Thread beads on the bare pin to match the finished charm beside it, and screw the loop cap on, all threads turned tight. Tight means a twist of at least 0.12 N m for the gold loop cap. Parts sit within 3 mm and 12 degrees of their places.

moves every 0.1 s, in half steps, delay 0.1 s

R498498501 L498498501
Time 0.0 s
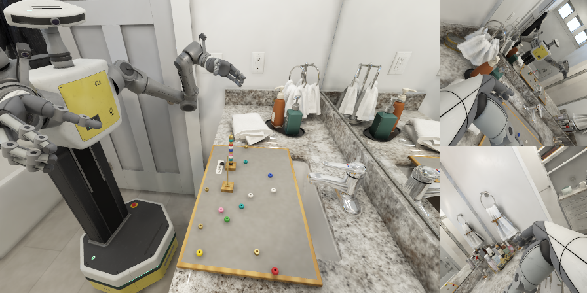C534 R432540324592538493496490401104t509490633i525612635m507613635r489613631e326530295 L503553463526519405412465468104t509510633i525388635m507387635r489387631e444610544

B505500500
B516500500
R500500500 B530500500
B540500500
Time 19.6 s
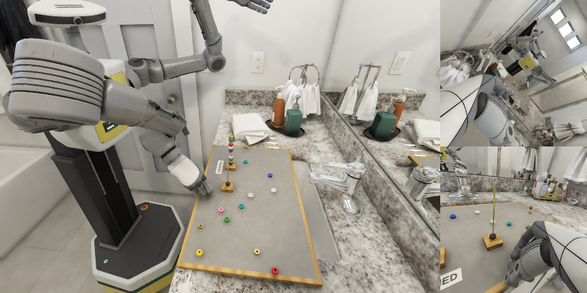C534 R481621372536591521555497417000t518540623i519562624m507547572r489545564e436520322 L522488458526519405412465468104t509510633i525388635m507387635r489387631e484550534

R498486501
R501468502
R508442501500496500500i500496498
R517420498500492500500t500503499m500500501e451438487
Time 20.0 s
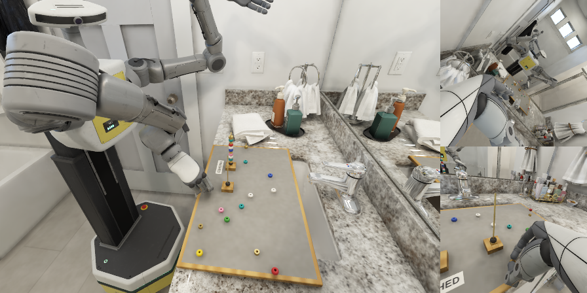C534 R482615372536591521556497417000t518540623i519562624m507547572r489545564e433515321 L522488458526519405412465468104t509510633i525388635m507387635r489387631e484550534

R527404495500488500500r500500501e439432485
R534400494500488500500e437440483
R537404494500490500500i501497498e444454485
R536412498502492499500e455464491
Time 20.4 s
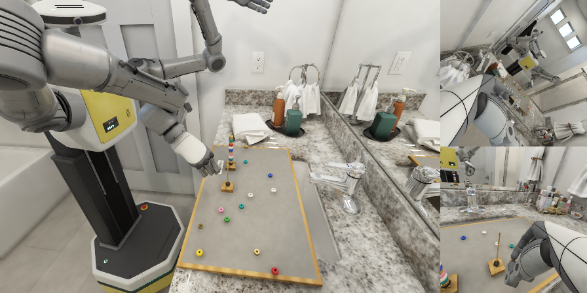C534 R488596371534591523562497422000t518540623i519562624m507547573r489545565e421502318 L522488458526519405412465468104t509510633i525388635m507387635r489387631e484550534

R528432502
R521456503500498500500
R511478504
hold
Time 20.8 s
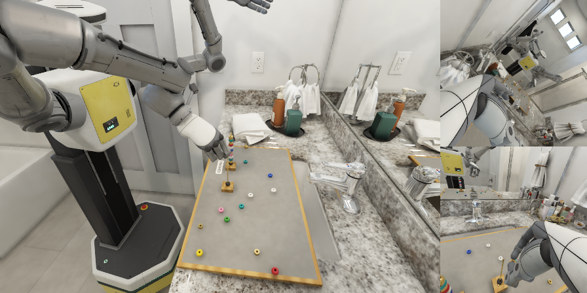C534 R494586372533591524564497423000t518540623i519562624m507547573r489545565e416498318 L522488458526519405412465468104t509510633i525388635m507387635r489387631e484550534

hold
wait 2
R507500505
R515500508
R518502508
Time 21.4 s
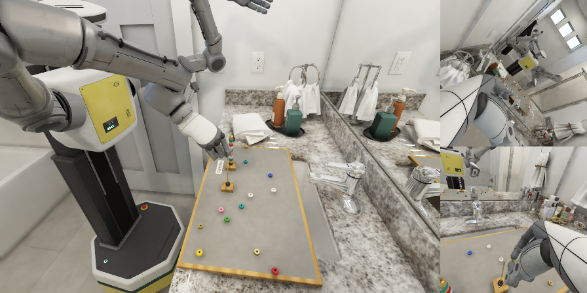C534 R495586373533591524564497423000t518540623i519562624m507547573r489545565e418498319 L522488458526519405412465468104t509510633i525388635m507387635r489387631e484550534

R514502507
R507504505
R501504502
R499508498
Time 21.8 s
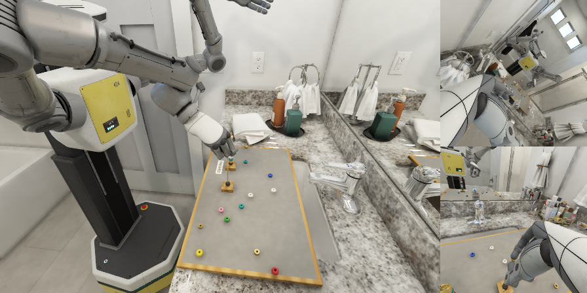C534 R498587374533591524564497423000t518540623i519562624m507547573r489545565e420499321 L522488458526519405412465468104t509510633i525388635m507387635r489387631e484550534

R497512497
R497526500
R497542500
R497560500
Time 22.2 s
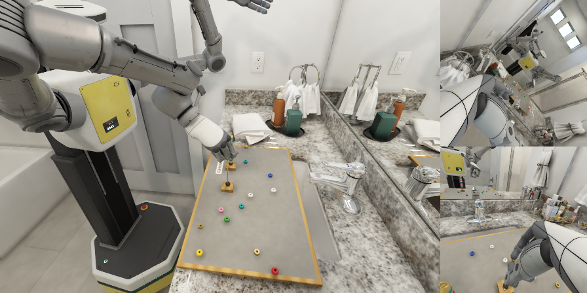C534 R498591374533591524564497423000t518540623i519562624m507547573r489545565e423502321 L522488458526519405412465468104t509510633i525388635m507387635r489387631e484550534

R497572500e540536510
R497574500
R497570500
R496560498
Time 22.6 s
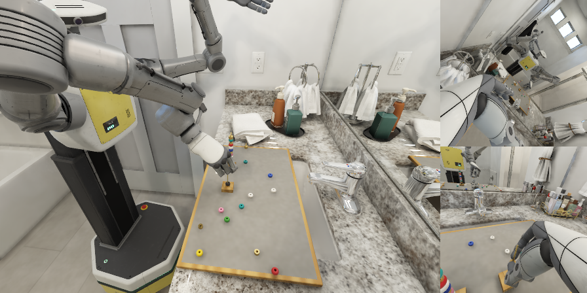C534 R498606374533591524564497423000t518540623i519562624m507547573r489545565e431510322 L522488458526519405412465468104t509510633i525388635m507387635r489387631e484550534

R497546500i500498499m500500501
R497526500t500501500i500499500m500500501
Rt500499500i500501500m500500499
Rm500500499
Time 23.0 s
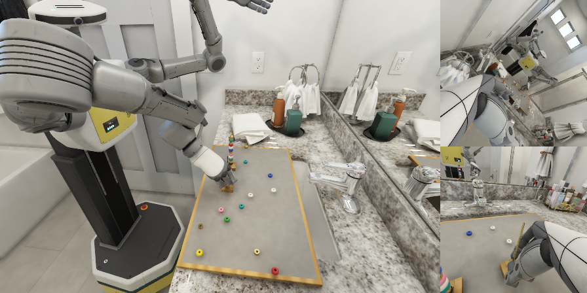C534 R498614374533591525564497423000t518540623i519562624m507547573r489545565e434515323 L522488458526519405412465468104t509510633i525388635m507387635r489387631e484550534

Rt500498500i500501500
Rt499496500i499504500m500500503r500499503
Rt499493500i499507500m500500505r500499504
Ri499505500m499500506r500499504
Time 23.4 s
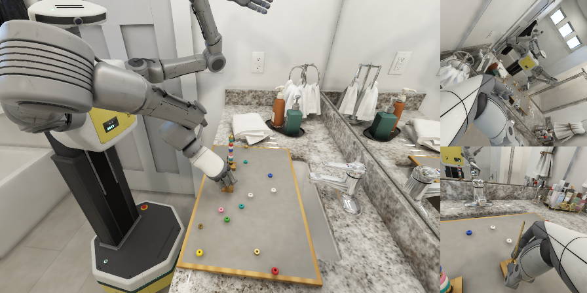C534 R498614374533591524564497423005t517535623i518567624m507547575r489544568e434515323 L522488458526519405412465468104t509510633i525388635m507387635r489387631e484550534

Rt500497499r500500503
Rm500500502r500500502
R493498492502496499500m500500502
R488494484502490499500r500500501
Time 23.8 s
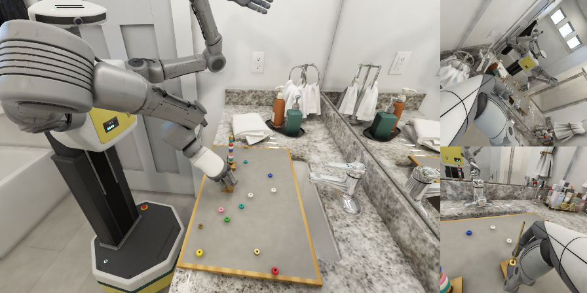C534 R498614374533591525565497424009t517533622i518569624m507547579r489544571e433515322 L522488459526519405412465468104t509510633i525388635m507387635r489387631e484550534

R491494468502484499500
R503494452503482497500e455496457
R516498433503480497500
R528502417503482497500
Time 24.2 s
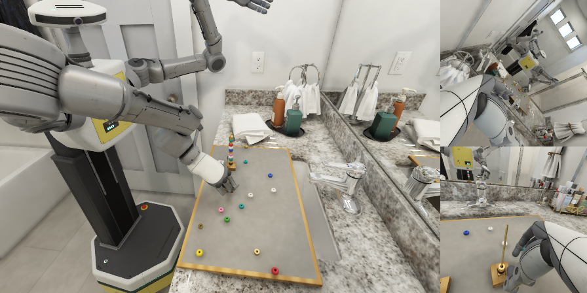C534 R498613365531590530574497433009t517533622i518569624m507547580r489544571e424514313 L522488458526519405412465468104t509510633i525388635m507387635r489387631e484550534

R526510421503486497500
R522514443502490499500
R513512470
hold
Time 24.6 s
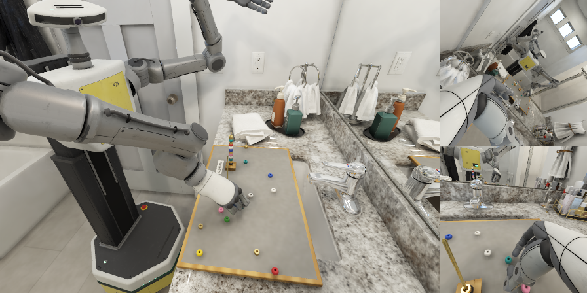C534 R503616352529590534579498439009t517533622i518569624m507547580r489544571e418516307 L522488458526519405412465468104t509510633i525388635m507387635r489387631e484550534

R499500498
hold
hold
R508504503
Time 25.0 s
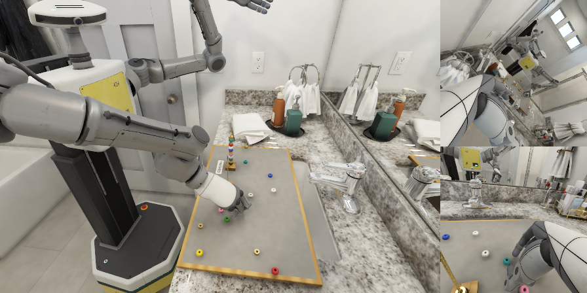C534 R503616352529590534579498438009t517533622i518569624m507547580r489544571e418517307 L522488458526519405412465468104t509510633i525388635m507387635r489387631e484550534

R518508508
R521512508
R517514507
R508518503e521514508
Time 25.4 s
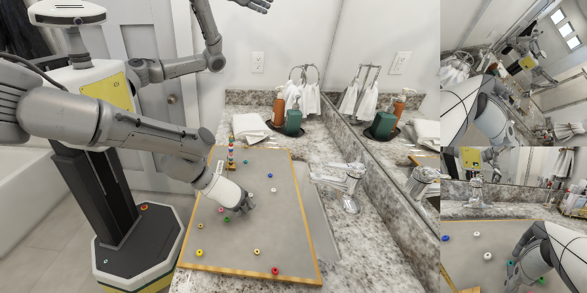C534 R507619353529590534579498438009t517533622i518569624m507547580r489544571e422519309 L522488458526519405412465468104t509510633i525388635m507387635r489387631e484550534

R500520500t500501501i500498500e515514505
R497516500t501504501i501495500e510512502
R497510500t501505500i501495500e508512501
Rt501505500i501494500e506508500
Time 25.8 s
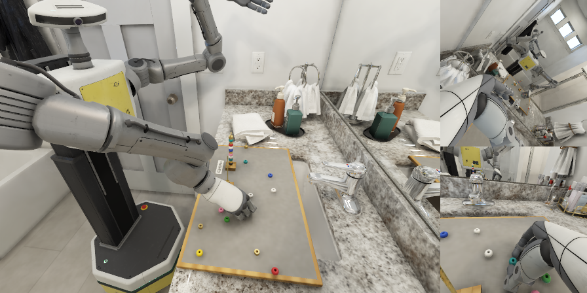C534 R508622354529589534579498438005t517535622i519565624m507547580r489544571e424521309 L522488458526519405412465468104t509510633i525388635m507387635r489387631e484550534

Rt501505500i500494500
Rt500503499i500497498m500500499r500500499
Rt500504498i500496497m500500497r500500497
Rm500500496
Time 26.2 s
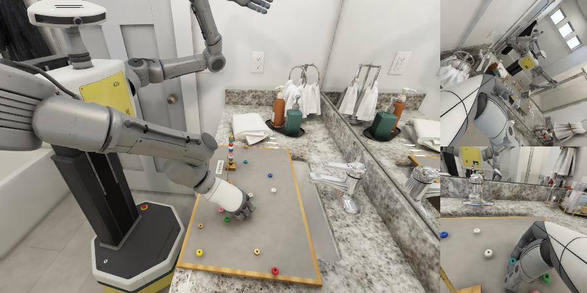C534 R508622354529589534579498438003t517536622i519564624m507547579r489544570e424521309 L522488458526519405412465468104t509510633i525388635m507387635r489387631e484550534

Rt500505499r500500497
R497500500m500500497r500500497
R497488500m500500497r500500497
R496472501
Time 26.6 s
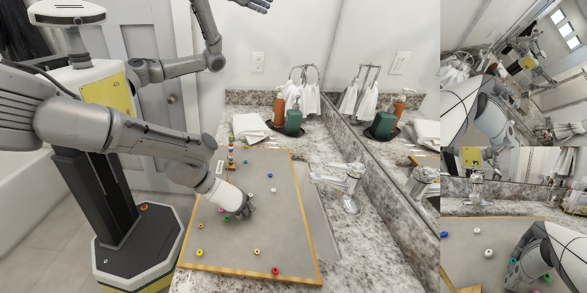C534 R508622353529590534579498438003t517536622i519564623m507547575r489544566e424521309 L522488458526519405412465468104t509510633i525388635m507387635r489387631e484550534

R488448508t500504499m500501497r500501498e484462506
R478430514502504499500t500503499i500497499m500501499e478452508
R469422525500508500500r500501500
R462420536500510500500
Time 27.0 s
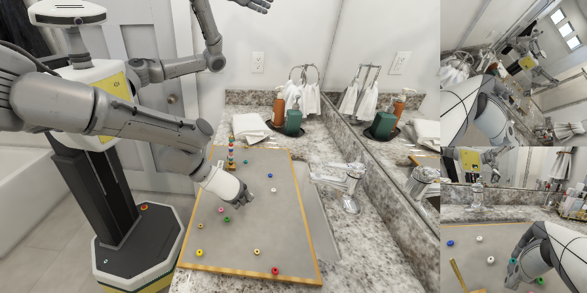C534 R504609356531589533577497436004t517536622i519564624m507548572r489545564e418511310 L522488458526519405412465468104t509510633i525388635m507387635r489387631e484550534

R459420544500510500500t500503499
R457424548500510500500
R463430549498508501500t500504499i501496499e488452526
R469438546t500504499e492458528
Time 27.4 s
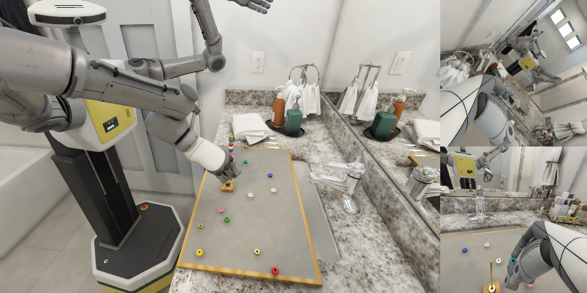C534 R496594365533589531572497431003t517536622i519564624m507548573r489545565e414502314 L522488458526519405412465468104t509510633i525388635m507387635r489387631e484550534

R479454537500502500500t500504499m500500499r500500499e497470521
R488470526501502502500t500504499
R495486512501502502500t500504499
Rt500503499m500500501
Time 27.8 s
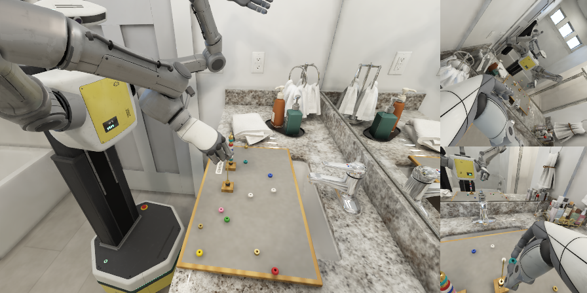C534 R494587371533589530571497429003t517536622i519564624m507548572r489545564e413497317 L522488458526519405412465468104t509510633i525388635m507387635r489387631e484550534

Rt500503499r500500501
Rt500503499
R498498501t500503499
R508498506
R515500511
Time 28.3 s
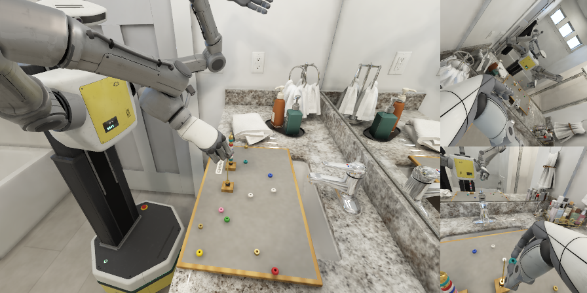C534 R495586372533589530571497429003t517536622i519564624m507548573r489545565e414497318 L522488458526519405412465468104t509510633i525388635m507387635r489387631e484550534

R518502511
R514502509
R507502505
R501502502
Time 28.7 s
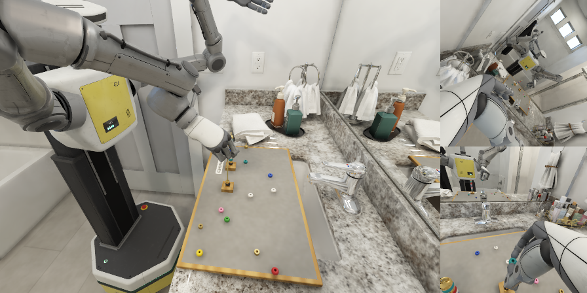C534 R498587374533589530571498429003t517536622i519564624m507548573r489545565e417497320 L522488458526519405412465468104t509510633i525388635m507387635r489387631e484550534

R497506500
R497512500
R497526500
R497540500
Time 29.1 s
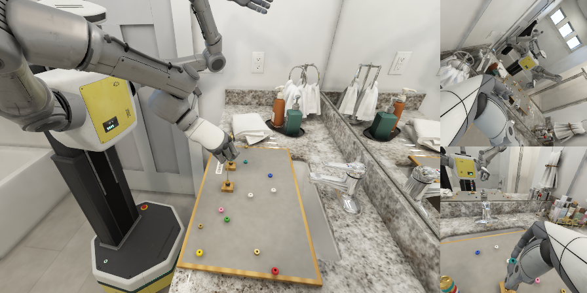C534 R498590374533589530571498429003t517536622i519564624m507548573r489545565e419499320 L522488458526519405412465468104t509510633i525388635m507387635r489387631e484550534

R497554500
R499564498e539536508
R499568498e540540510
R497566500e539542508
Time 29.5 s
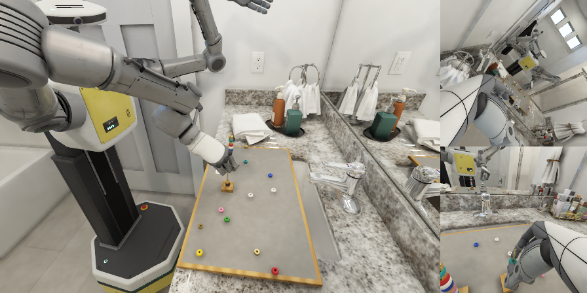C534 R498603374533589530571498430003t517536622i519564624m507548573r489545565e426506321 L522488458526519405412465468104t509510633i525388635m507387635r489387631e484550534

R496556498
R497542500t500502500i500497499
R497522500t500501500i500499500
R497508500t500499500i500501500
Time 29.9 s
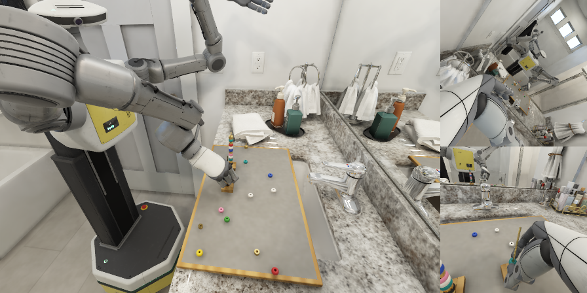C534 R498613374533589530571498429004t517536623i519564624m507548573r489545565e431512321 L522488458526519405412465468104t509510633i525388635m507387635r489387631e484550534

hold
Rt500499500
Rt500499500i500501500
Rt500497500i500503500
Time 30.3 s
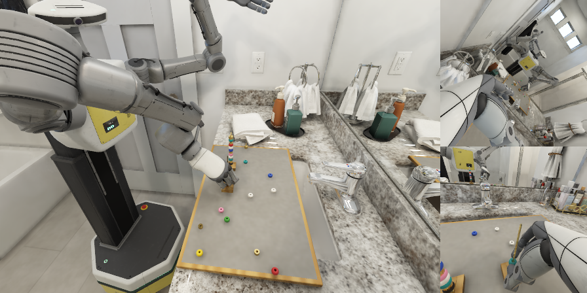C534 R498613374533589530571497429006t517534622i519565624m507548573r489545565e431512321 L522488458526519405412465468104t509510633i525388635m507387635r489387631e484550534

Ri500504500m500500501r500500501
Rt500499500m500499504r500499503
R496498498i499501500m500499505r500499505
R491494487500496500500i499500499m500500505r500499504
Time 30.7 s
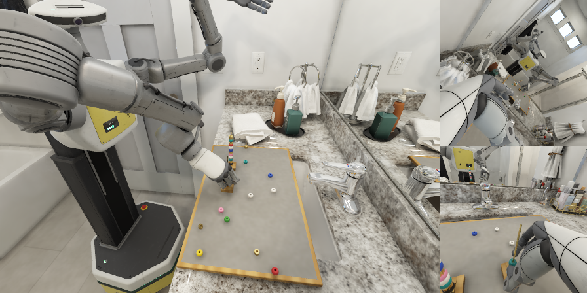C534 R498613374533589530571497429009t517532622i519569624m507547577r489544568e431512321 L522488458526519405412465468104t509510633i525388635m507387635r489387631e484550534

R490490474498492501500r500499503
R505488463497482503500m500500502
R527490461495470504500r500500501
R555492463494462505500e487482501
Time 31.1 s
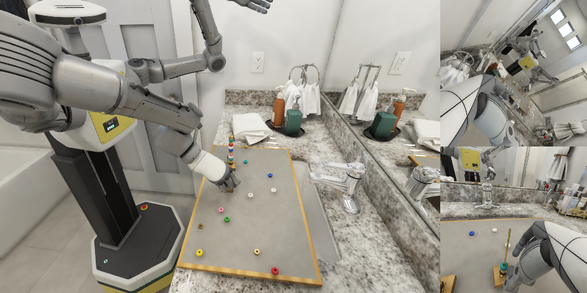C534 R500611367527591532579498439009t517533622i518569624m507547580r489543571e424510316 L522488458526519405412465468104t509510633i525388635m507387635r489387631e484550534

R576494465493460504500e511482522
R592498478493462504500e532502528
R597504492493464504500e545530524
R595512505493466501500e549556513
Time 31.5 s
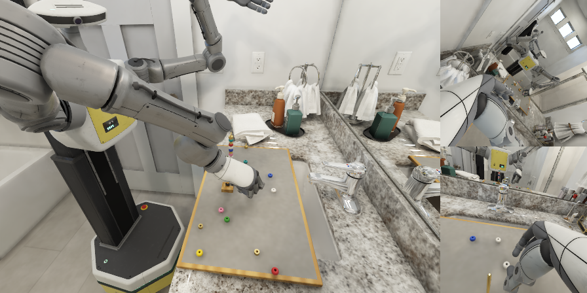C534 R517612363514593533593499463009t517533622i518569624m507547580r489543571e429510320 L522488458526519405412465468104t509510633i525388635m507387635r489387631e484550534

R587514514495468497500e543584494
R564518516497476497500e533586487
R540518513499486498500
R518510511
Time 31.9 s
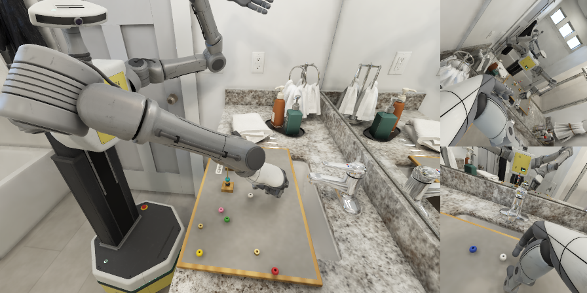C534 R531616365508595531598498480009t517533622i518569624m507547580r489543571e436524319 L522488458526519405412465468104t509510633i525388635m507387635r489387631e484550534

hold
R497500503502500499500
R496500501
hold
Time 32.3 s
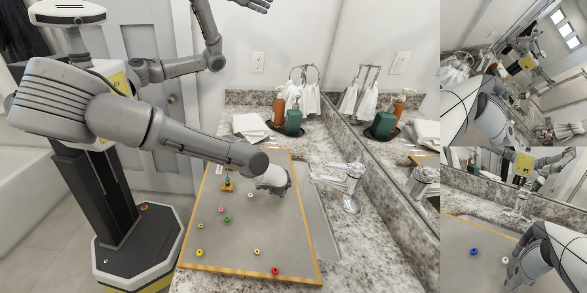C534 R532616366509594532598497481009t517533622i518569624m507547580r489543571e436525319 L522488458526519405412465468104t509510633i525388635m507387635r489387631e484550534

R498500501
R504502507
R509506516
R511512519
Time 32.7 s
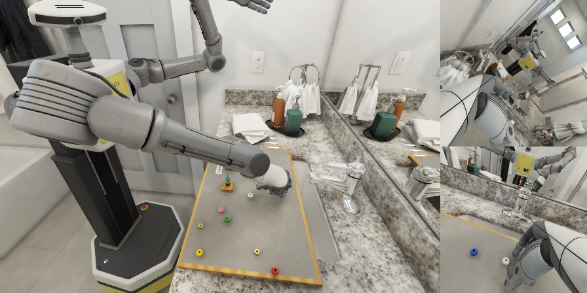C534 R533617367509594532598497481009t517533622i518569624m507547580r489543571e438526320 L522488458526519405412465468104t509510633i525388635m507387635r489387631e484550534

R510516515
R504520507
R500520503t500502500i500498500
R497516500t501505500i501495500
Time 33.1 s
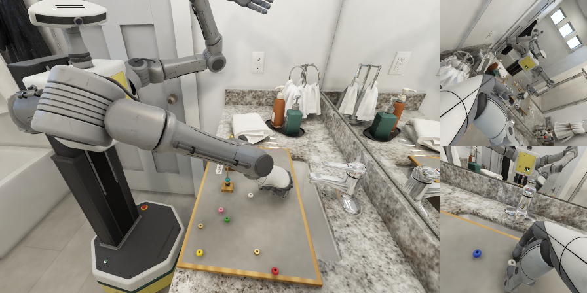C534 R535621369509594532598497481009t517533622i518569624m507547580r489543571e440529323 L522488458526519405412465468104t509510633i525388635m507387635r489387631e484550534

R496510498t501505500
Rt501505500i501495500
Rt500501500i499500500
Rt500503499i500497499m500500499r500500499
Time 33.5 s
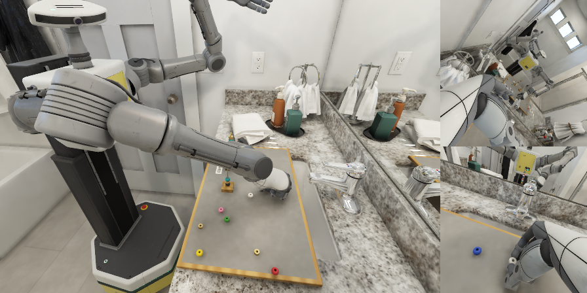C534 R535622369509594532598497481003t517536623i519565624m507547580r489543571e441529323 L522488458526519405412465468104t509510633i525388635m507387635r489387631e484550534

Rt500504499i500496498m500500497r500500497
Ri501496498m500500496r500500497
Rr500500497
R497500500t500504499m500500497r500500497
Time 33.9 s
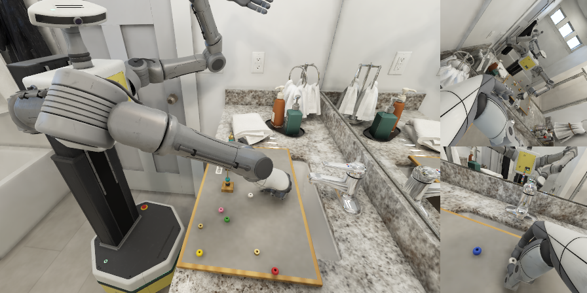C534 R535622369509594532598497481003t517536622i519564623m507547576r489543568e441529323 L522488458526519405412465468104t509510633i525388635m507387635r489387631e484550534

R494488500m500500497r500500497
R490470501m500500497r500501498
R475446498500506500500t500503499i500498499m500501498
R458428494500514500500m500501500
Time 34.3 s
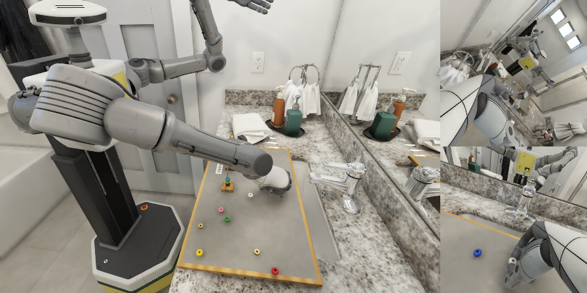C534 R533617369509594532598497479003t517537622i519564623m507547572r489544565e439524323 L523488458526519405412465468104t509510633i525388635m507387635r489387631e484550534

R438422490500520500500e459416502
R425426484498522501500t500503499m500500501e444440475
R414436477498522501500e434452464
R409444476498524501500
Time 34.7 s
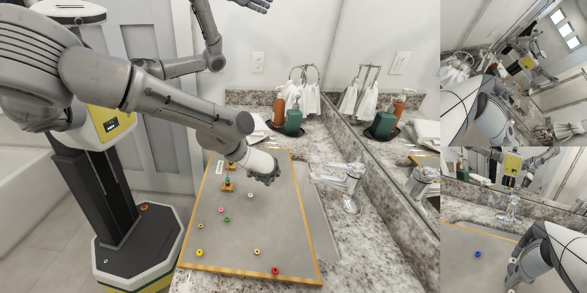C534 R519602366514594530594497465003t517537622i519564623m507548573r489544565e427508319 L522488459526519405412465468104t509510633i525388635m507387635r489387631e484550534

R406448487498524501500t500504499i500497499
R405448501498524501500t500504499i501496499m500500499
R414450517500522503500t500504499r500501499
R424454529500520503500t500504499
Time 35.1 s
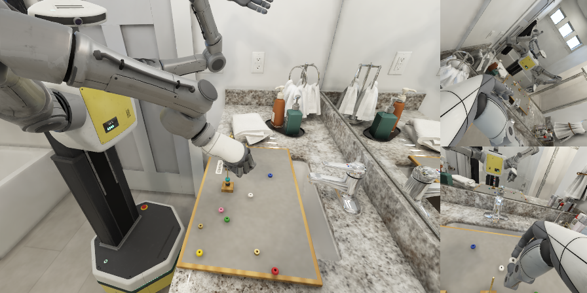C534 R501592365520594527586496450003t517537622i519564624m507548572r489545565e414499316 L522488458526519405412465468104t509510633i525388635m507387635r489387631e484550534

R447466533500516503500t500504499e490466522
R470480529498510501500
R486490518
Rt500503499i500497499
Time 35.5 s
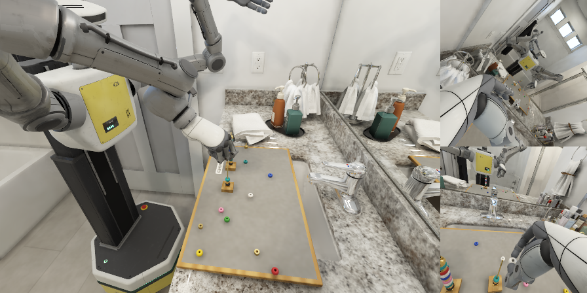C534 R494587371522594525582496443003t517537622i519564624m507548572r489545564e412493319 L522488459526519405412465468104t509510633i525388635m507387635r489387631e484550534

Rt500503499r500499501
R497500500501500502500t500503499m500500501
Rt500503499
hold
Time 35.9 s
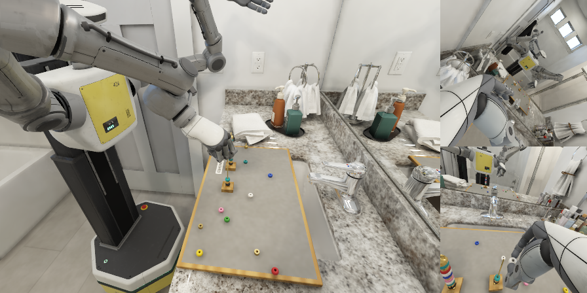C534 R494587371521594525582497443003t517537622i519564624m507547573r489544565e412493319 L522488458526519405412465468104t509510633i525388635m507387635r489387631e484550534

R498498501
R505498506
R512500514
R516502515
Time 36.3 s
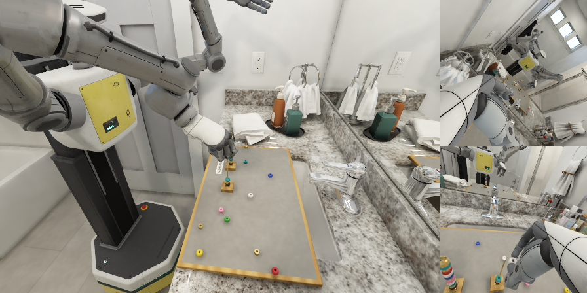C534 R496587372521594526582498443003t517537622i519564624m507547573r489544565e414493320 L522488458526519405412465468104t509510633i525388635m507387635r489387631e484550534

R512502514
R507500508
R500502503
R497506500
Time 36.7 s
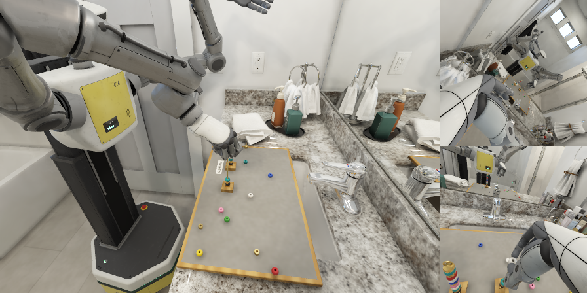C534 R498588374521594525582498443003t517537622i519564624m507547573r489544565e416494322 L522488458526519405412465468104t509510633i525388635m507387635r489387631e484550534

R496514498
R497532500
R497550500
R499568498e542534508
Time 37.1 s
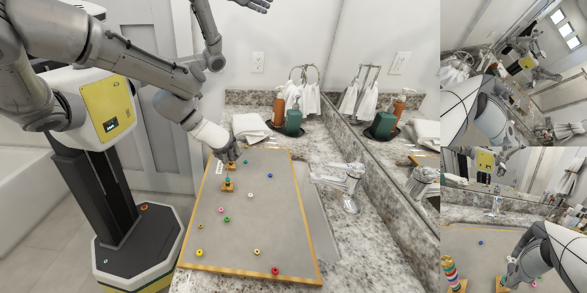C534 R498594374521594526582498443003t517537622i519564624m507547573r489544565e420497322 L522488458526519405412465468104t509510633i525388635m507387635r489387631e484550534

R499578498
R497572500
R497554500t499502500i500498499
R496530498t500501500i500499500
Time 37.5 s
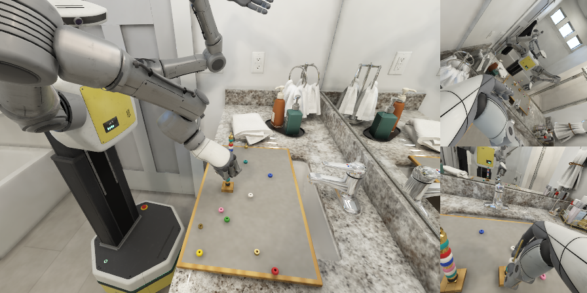C534 R498609374520594526582498443003t517537622i518565624m507547573r489544565e428505323 L522488458526519405412465468104t509510633i525388635m507387635r489387631e484550534

R496510498t500500499i500501500
R497500500t500499500
Rt500499500i500501500
Rt500499500i500501500
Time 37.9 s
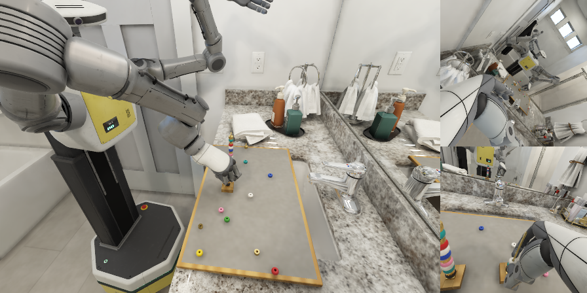C534 R498610374521594526582497443005t517536622i518566624m507548573r489544565e429506323 L522488458526519405412465468104t509510633i525388635m507387635r489387631e484550534

Rt500497500i500503500
Rm500500501r500500501
R496498498500502500500m500500504r500499504
R488496489500510500500m500499505r500499505
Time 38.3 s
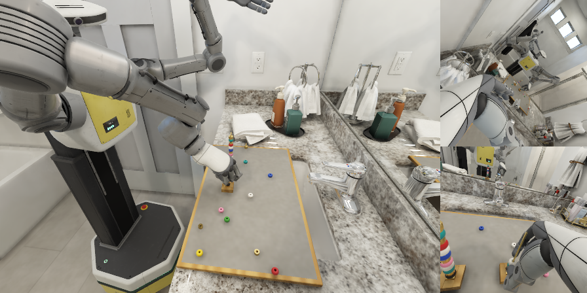C534 R498610374521594525582498443009t517533622i518569624m507547575r489544566e429506323 L522488458526519405412465468104t509510633i525388635m507387635r489387631e484550534

R483494480502520499500m500500505
R480496475502536496500r500500502e507502505
R482500473502546496500e517504517
R482504473503552497500r500500501e523508520
